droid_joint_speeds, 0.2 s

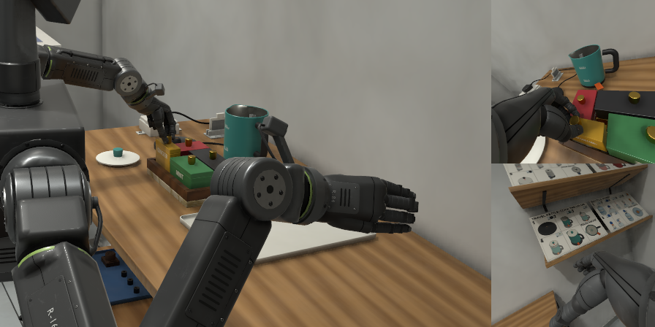R joints 0 61 39 135 -112 67 -95, 451 -322 349, 57 69 -45, 80 -58 14, 81, tips 13 -10 103, 18 89 104, 3 90 105, -11 90 102, -24 88 86. L joints 60 101 -76 85 82 -36 52, 423 663 110, 25 -18 -95, -60 -80 -1, 10, tips 12 -29 105, 18 -53 105, 2 -52 103, -8 -34 56, -18 -33 50. Torso joints 663. Base. Camera -1 -1164 724, 30 89 -34, 95 -31 5

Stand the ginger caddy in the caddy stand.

[0.00, 0.00, 0.00, 0.00, 0.00, 0.00, 0.00, 0.00, 0.000, 0.000, 0.000, 0.000, 0.000, 0.000, 0.000, 0.000, 0.000, 0.000, 0.000, 0.000, 0.000, 0.000, 0.000, -0.04, -0.04, -0.06, -0.06, 0.05, 0.07, -0.06, 1.00, 0.000, 0.000, 0.000, 0.000, 0.000, 0.000, 0.000, 0.000, 0.000, 0.000, 0.000, 0.000, 0.000, 0.000, 0.000, 0.000, 0.000, 0.000, 0.00]
